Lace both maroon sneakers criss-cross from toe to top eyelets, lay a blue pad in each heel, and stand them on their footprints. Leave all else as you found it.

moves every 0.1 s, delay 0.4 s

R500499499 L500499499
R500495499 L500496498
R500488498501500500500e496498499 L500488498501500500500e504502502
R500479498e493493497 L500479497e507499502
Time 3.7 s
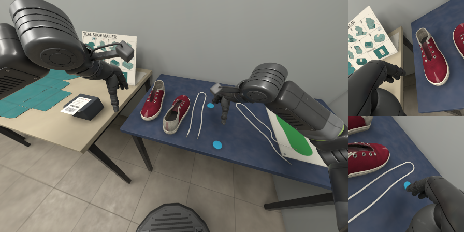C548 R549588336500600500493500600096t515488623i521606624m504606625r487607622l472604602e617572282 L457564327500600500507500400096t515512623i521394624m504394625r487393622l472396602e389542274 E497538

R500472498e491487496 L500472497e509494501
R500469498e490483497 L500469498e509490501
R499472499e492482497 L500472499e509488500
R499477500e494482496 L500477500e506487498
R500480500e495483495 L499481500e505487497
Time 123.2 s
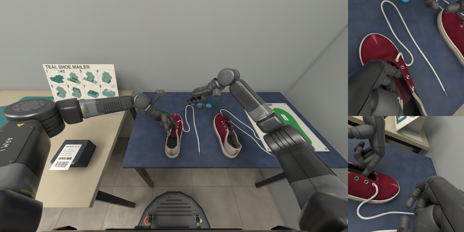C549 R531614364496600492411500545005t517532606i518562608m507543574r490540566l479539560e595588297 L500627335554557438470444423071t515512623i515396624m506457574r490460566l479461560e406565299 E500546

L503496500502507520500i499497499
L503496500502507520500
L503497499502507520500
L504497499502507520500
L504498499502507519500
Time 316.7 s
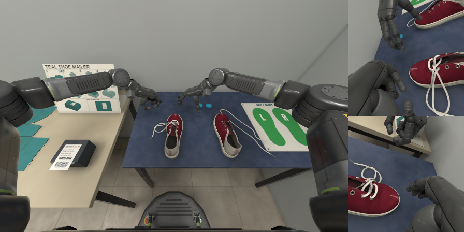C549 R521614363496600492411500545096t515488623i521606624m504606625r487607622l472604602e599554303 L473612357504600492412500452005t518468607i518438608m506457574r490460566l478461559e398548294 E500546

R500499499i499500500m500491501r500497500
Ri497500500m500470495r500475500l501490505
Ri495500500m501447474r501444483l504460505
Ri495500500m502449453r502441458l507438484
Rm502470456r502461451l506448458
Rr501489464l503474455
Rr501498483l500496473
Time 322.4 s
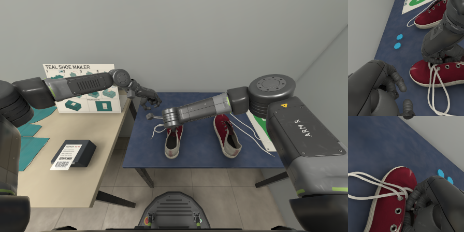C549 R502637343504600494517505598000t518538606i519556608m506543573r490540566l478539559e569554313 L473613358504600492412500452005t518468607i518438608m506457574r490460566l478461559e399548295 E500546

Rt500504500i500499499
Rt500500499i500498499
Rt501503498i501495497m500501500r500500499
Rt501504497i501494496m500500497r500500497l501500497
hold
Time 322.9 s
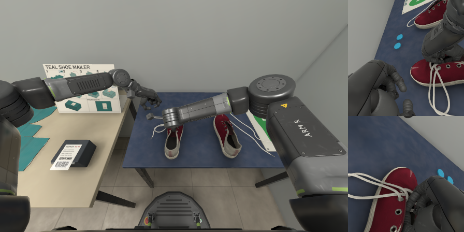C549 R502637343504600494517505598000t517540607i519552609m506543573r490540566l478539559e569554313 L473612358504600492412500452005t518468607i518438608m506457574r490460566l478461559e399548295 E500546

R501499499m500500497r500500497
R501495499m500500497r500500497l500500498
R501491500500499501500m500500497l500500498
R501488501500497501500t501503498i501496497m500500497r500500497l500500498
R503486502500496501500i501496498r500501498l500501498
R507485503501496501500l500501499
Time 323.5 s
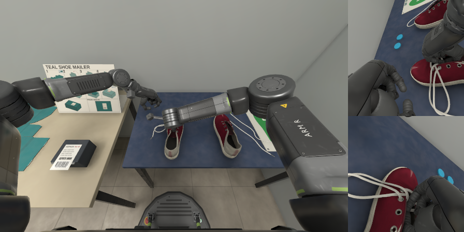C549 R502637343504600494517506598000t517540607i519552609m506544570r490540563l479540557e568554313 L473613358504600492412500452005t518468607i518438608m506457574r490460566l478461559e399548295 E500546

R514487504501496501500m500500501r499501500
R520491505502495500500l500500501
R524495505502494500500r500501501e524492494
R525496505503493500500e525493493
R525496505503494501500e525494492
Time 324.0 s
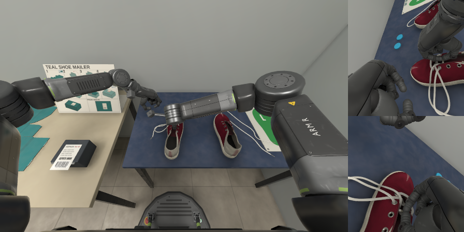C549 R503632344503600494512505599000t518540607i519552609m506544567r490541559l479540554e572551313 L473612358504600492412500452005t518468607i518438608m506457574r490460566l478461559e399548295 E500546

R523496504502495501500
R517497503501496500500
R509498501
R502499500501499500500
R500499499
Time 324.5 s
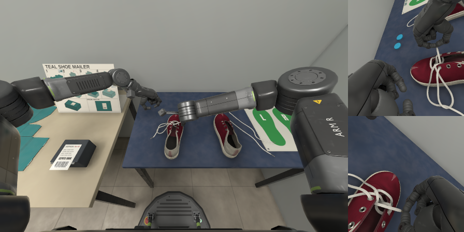C549 R514629347503600498502501600000t518539607i519552609m506544568r490541560l478540555e584547310 L473612358504600492412500452005t518468607i518438608m506457574r490460566l478461559e399548295 E500546

hold
hold
L502507499499504500500
L503516498498509500500
L504527498497514499500e513521509
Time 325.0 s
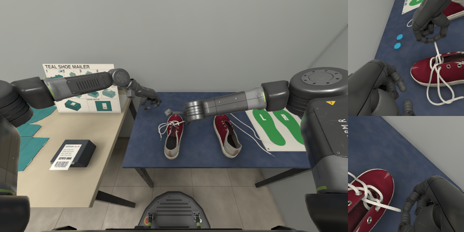C549 R518628349503600500498500600000t518539607i519552609m506544568r490542560l478540555e588546308 L473612358504600492412500452005t518468607i518438608m506457574r490460566l478461559e399548295 E500546

L505532498497517499500
L506536498497518499500
L506535498497518499500
L506535497497519499500
L505536498497519500500
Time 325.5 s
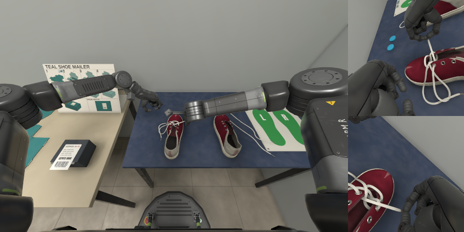C549 R518628349503600500499500600000t518539607i519552609m506544568r490542560l478540555e588547308 L473618357503599489408499462005t518468607i518438608m506457574r490460566l478461559e401553297 E500546

L505534498497518500500
L505530498497516500500
L504522498498512500500
L503514498499508500500
L501505499500504500500
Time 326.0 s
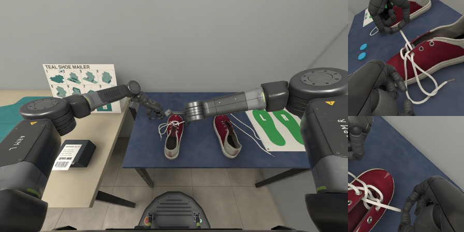C549 R518628348503600500498500600000t518539607i519552609m506544568r490542560l478540555e588547308 L476637356501598483400499493005t518468607i518438608m506457574r490460566l478461559e414568303 E500546

L500501498
L500499499500500500500
hold
hold
hold
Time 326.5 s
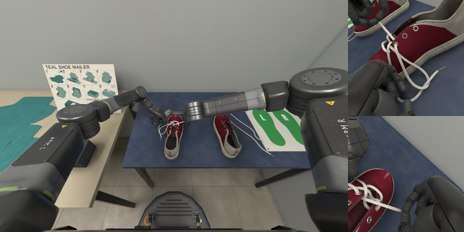C549 R518628348503600500498500600000t518539607i519552609m506544568r490542560l478540555e588547308 L477647356498598479401500512005t518468607i518438608m506457574r490460566l478461559e426576305 E500546

L499507499e505502501
L499515499e509506501
L499516499
L500510499
L500504499
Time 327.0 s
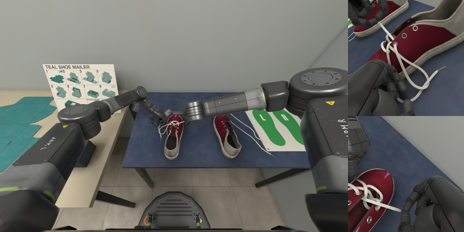C549 R518628348503600500498500600000t518539607i519552609m506544568r490542560l478540555e588547308 L477647356498598479401500512005t518468607i518438608m506457574r490460566l478461559e427576305 E500546

hold
hold
Lt500497500i500503500
Lt500495500i500505500
hold
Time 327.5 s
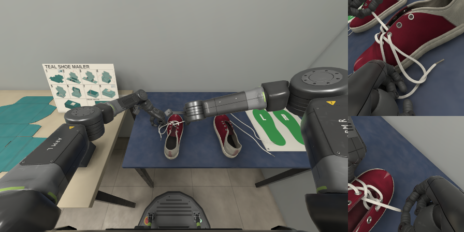C549 R518628348503600500498500600000t518539607i519552609m506544568r490542560l478540555e588546308 L477653356498598479401500512005t518468607i518438608m506457574r490460566l478461559e430578305 E500546

Li501505500
Li501505500
Li501505500
Lt499499500i500505500
Lt499498500i500505499
Lt500496500i501505499
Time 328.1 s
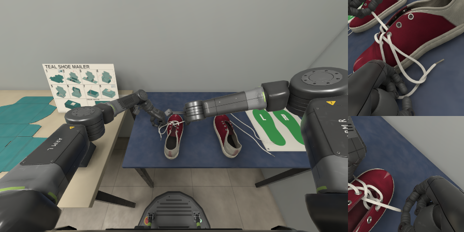C549 R518628348503600500499500600000t518539607i519552609m506544568r490542560l478540555e588546308 L477653356498598479401500512000t518463606i518443608m506457574r490460566l478461559e430578305 E500546

Lt500496500
Lt500495500
Lt500498498i500503497
Lt500495497i500505496m500500497r500500497l501500498
hold
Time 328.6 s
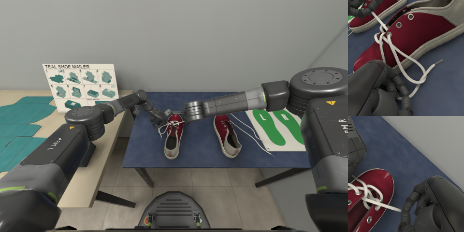C549 R518628348503600500498500600000t518539607i519552609m506544568r490542560l478540555e588546308 L477653356498598479401500512000t517461607i519449608m506457574r490460566l478461559e430578305 E500546

Lm500500497r500500497l501500497
Lm500500497r500500497
Lm500500497r500500497l500500498
Lm500500497r500500497l500500498
Lm500500497l500500498
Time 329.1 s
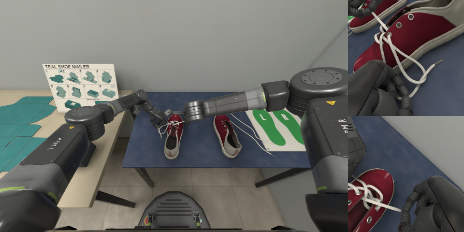C549 R518628348503600500498500600000t518539607i519552609m506544568r490542560l478540555e588546308 L477653356498598479401500512000t517461607i519449608m506457571r490460563l479461557e430578305 E500546

Lm500500497r500499498l500499498
L501498503
L502496510m500499498l500499499
L503495516r499499499l500499499
L503496515t501496498i501504497r499498499
L504497508t501497498m500500501r500499500l500500501e562505498
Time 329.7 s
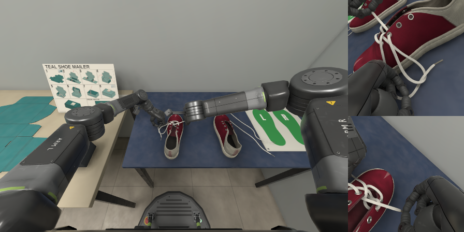C549 R518628348503600500498500600000t518539607i519552609m506544568r490542560l478540555e588546308 L477653356498598479401500512000t517461607i519449608m506457566r490460559l479460553e430578305 E500546

L503497501m500500502r500500501e543503496
Lr500500502e517501497
Lm500500502l501501501
hold
hold
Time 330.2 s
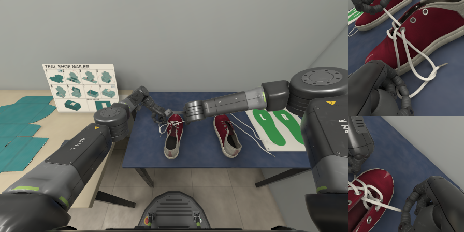C549 R518628348503600500498500600000t518539607i519552609m506544568r490542560l478540555e588546308 L479652362498598479401501512000t517461607i519449608m506456565r490458558l478459553e450580307 E500546

hold
hold
hold
L499498498
hold
hold
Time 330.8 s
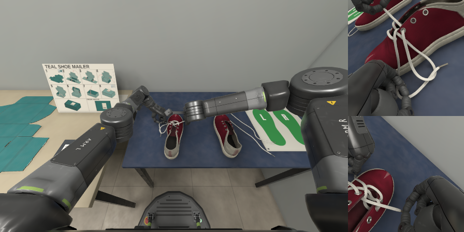C549 R518628348502600500498500600000t518539607i519552609m506544568r490542560l478540555e588546308 L478652362497598479401500512000t518461606i519449608m506456568r490459560l479460554e455580306 E500546

hold
L499499500501497500500t500497499m500500501r500500501l500500501e472497503
L500498500501495500500t500500499i500499499m500500502r500500502l500500502e450494503
L499496499501493500500t500504500i499493500m500499503r500502503l501501503
L500498499500491500500t500506500i499490500m500499504r500502504l501502503
L500497503501486500500m500500502l500501503
L501497505502483500500m500500502r500500502l500500502
L500496506502480499500
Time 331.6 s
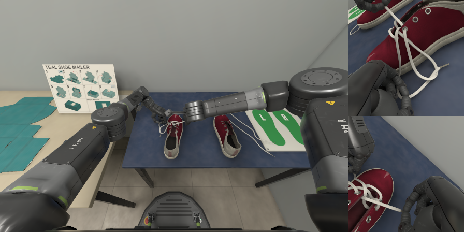C549 R518628348502600500498500600000t518539607i519552609m506544568r490542560l478540555e588547308 L478652363498598480400500509000t517461606i519449608m506456568r490459561l478460555e444580307 E500546

L501496507502480499500t500501500m500500502r500499501
L500496507501480500500
L501497508501481500500m500501501
L502498511501485500500m500501501
L504499516501490500500
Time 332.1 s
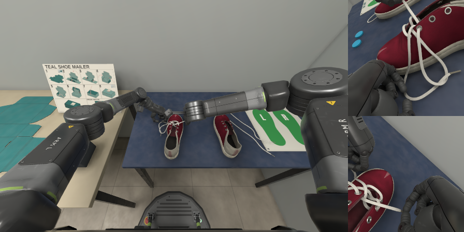C549 R518628348502600500498500600000t518539607i519552609m506544568r490542560l478540555e588546308 L479651365502598481401499484005t517467606i518439608m506455572r490460565l479461559e428577305 E500546

L505501523501495500500
L505503523
L504504518
L503504512
L502503506e549505500
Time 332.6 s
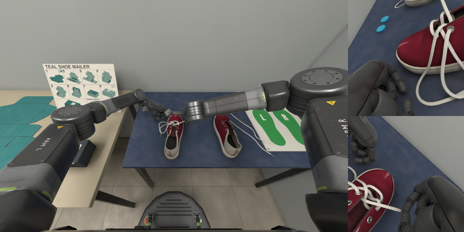C549 R518628348503600500498500600000t518539607i519552609m506544568r490542560l478540555e588546308 L480650371507598484410500457005t517468606i518438608m506456574r490460566l479461559e424576304 E500546

Le532503499
L500495499e501498501
L499485499
L498475498
L497467494
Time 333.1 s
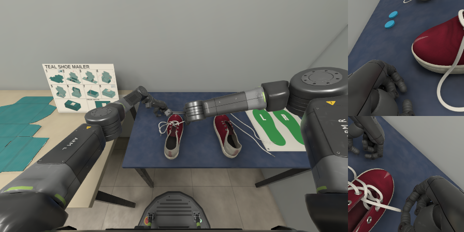C549 R518628348503600500499500600000t518539607i519552609m506544568r490542560l478540555e588546308 L481652379508598485410500456005t517468606i518438608m506456574r490460566l479461559e446580307 E500546

L496463489501499500500
L494461483502499501500
L492461475502499501500
L490461469502499501500e450466486
L489461466503498501500e454464484
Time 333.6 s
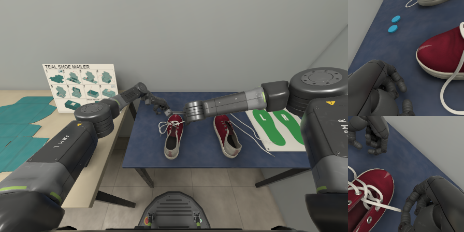C549 R518628348502600500498500600000t518539607i519552609m506544568r490542560l478540555e588547308 L481645379508599485410500456005t517468606i518438608m506456574r490460566l479461559e435575307 E500546

L490462466503498501500e461467483
L491464468502499501500e468471482
L492468473501499501500
L494476480501499501500
L496485487
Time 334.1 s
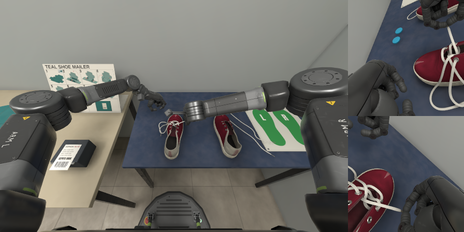C549 R518628348502600500498500600000t518539607i519552609m506544568r490542560l478540555e588547308 L477626368506599490412500453005t517468606i518438608m506456574r490460566l479461559e409559301 E500546

L499493493
hold
L501499499
hold
hold
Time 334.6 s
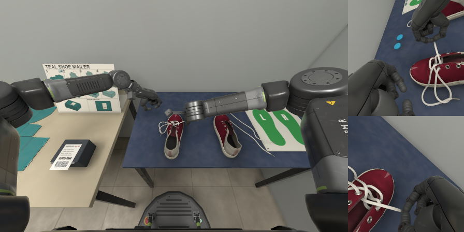C549 R518628349503600500498500600000t518539607i519552609m506544568r490542560l478540555e589547308 L473612357504600493413500451005t517468606i518438608m506456574r490460566l479461559e398548294 E500546

hold
hold
L501499500
hold
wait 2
L503514501500502500500
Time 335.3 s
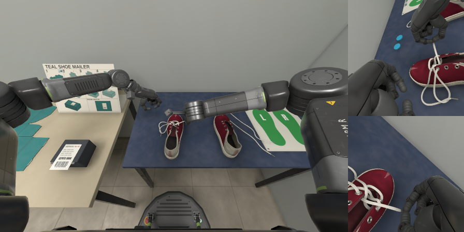C549 R518628348503600500498500600000t518539607i519552609m506544568r490542560l478540555e588546308 L473612356504600493413500451005t517468606i518438608m506456574r490460566l479461559e398548294 E500546

L505530503499504500500
L507546506498507499500e517530512
L507552508498508499500
L508554508498508499500
L508552507498507499500
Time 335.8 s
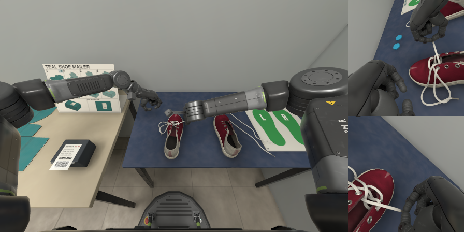C549 R518628349503600500498500600000t518539607i519552609m506544568r490542560l478540555e588546308 L474616357504600492412500453005t517468606i518438608m506456574r490460566l479461559e398549295 E500546

L506541506499506499500
L504529504500504500500
L502514502500502500500
hold
hold
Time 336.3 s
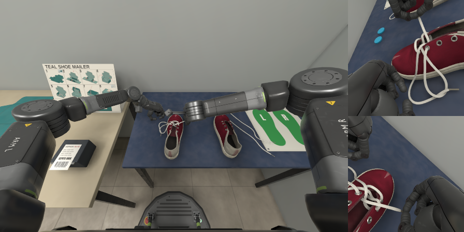C549 R518628348503600500498500600000t518539607i519552609m506544568r490542560l478540555e588546308 L477641361505599487406500465005t517468606i518438608m506456574r490460566l479461559e409567300 E500546

hold
hold
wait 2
L500498500
hold
hold
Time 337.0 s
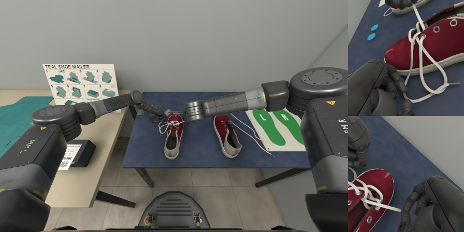C549 R518628348503600500498500600000t518539607i519552609m506544568r490542560l478540555e588546308 L478647362505599487405500467005t517468606i518438608m506456574r490460566l479461559e413573301 E500546

hold
L500508498e503502501
L500516498501500500500
L500517498
L500511499
L500505499
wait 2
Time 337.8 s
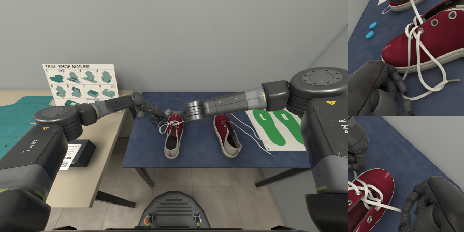C549 R518628348503600500498500600000t518539607i519552609m506544568r490542560l478540555e588546308 L478651362505599487405500467005t517468606i518438608m506456574r490460566l479461559e414574301 E500546

Lt500495500i500505500
hold
Li500505500
Li500505500
Li500505500
Lt500499500i501505500
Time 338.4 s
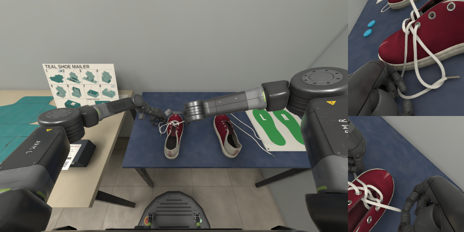C549 R518628348503600500498500600000t518539607i519552609m506544568r490542560l478540555e588546308 L478653362505599488405500467004t517467606i518439608m506456574r490460566l479461559e415576301 E500546

Lt500498500i501504499
Lt500497500i501504499
Lt500496500i500504499
hold
Lt500499499i500502499
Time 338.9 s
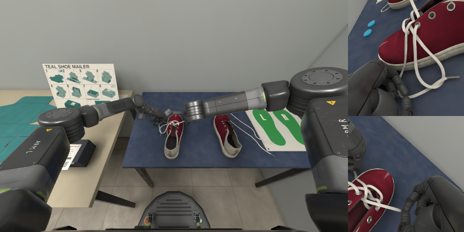C549 R518628348503600500498500600000t518539607i519552609m506544568r490542560l478540555e588546308 L478653362505599488405500467000t517462606i519448608m506457574r490460566l479461559e415576301 E500546

Lt501496498i501504497m500500498r500500498l500500498
Li501505497m500500497r500500497
Lm500500497l501500497
Lm500500497r500500497
Lm500500497r500500497l501499497
Lm500500497
L500499500m500500497r500500497l500500498
L500497506500499500500m500500497r500499498l500499498
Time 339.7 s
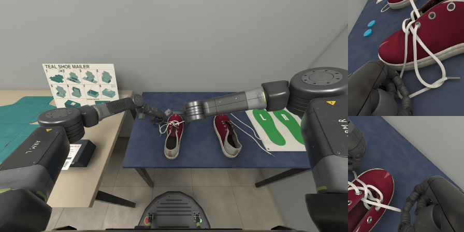C549 R518628348503600500498500600000t518539607i519552609m506544568r490542560l478540555e588546308 L478653362505599488405500467000t518462606i519449608m507456571r490460563l479461557e415576301 E500546

L499494513500497501500m500500497r500499498
L499494519501494501500
L499496523502492501500i501504498m500499498r499499499
L498498525503491501500t500497498i500503498m500499500
L498499524503491501500m500500502r500499501l500500501
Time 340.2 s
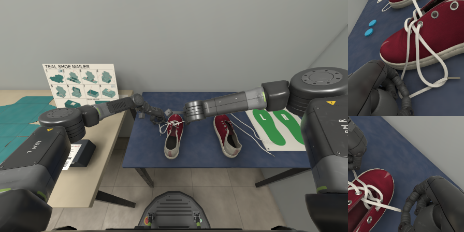C549 R518628348503600500498500600000t518539607i519552609m506544568r490542560l478540555e588546308 L477652363505599488406500466000t517462607i519449608m507456567r490459559l479460553e416576301 E500546

L498501519502493501500r500500502
L499504513501496501500i501503498
L500503506t500499499i500500499m500500502r500500502l500500502
Lt500503499i499494499r500500503l501502503
L500500499501500500500t500505500i499490500m500502505r500500504l500501503
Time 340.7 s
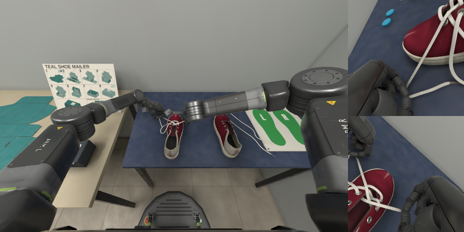C549 R518628348503600500499500600000t518539607i519552609m506544568r490542560l478540555e588546308 L476652375504600491411500454000t517462607i519449608m507456566r490458559l478459553e422577304 E500546

Lt500506501i499489501
Lt500504501i499491501m500501504r500500502l500500502
Li499494501m499499503r500500502
hold
L500497499r500501501l501500501
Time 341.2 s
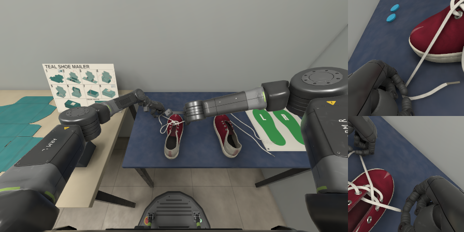C549 R518628348503600500498500600000t518539607i519552609m506544568r490542560l478540555e588546308 L476653378504600492412500452000t517465606i519443607m507457570r490459563l478461557e426578305 E500546

L500483499r500501501e495487502
L500467498
L499453491i500502500l500500501
L497449480i500503500
L495448471e461461491
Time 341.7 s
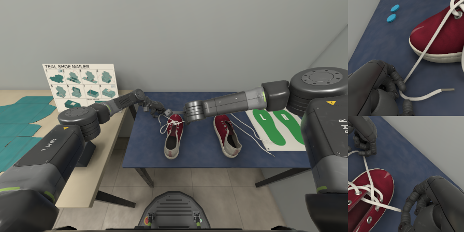C549 R518628348503600500498500600000t518539607i519552609m506544568r490542560l478540555e588546308 L476652378504600492412500452007t517468607i518436608m506457574r490459565l479461559e426578304 E500546

L495451466e463461487
L495454465e468463485
L496457467
L497464474
L498475481
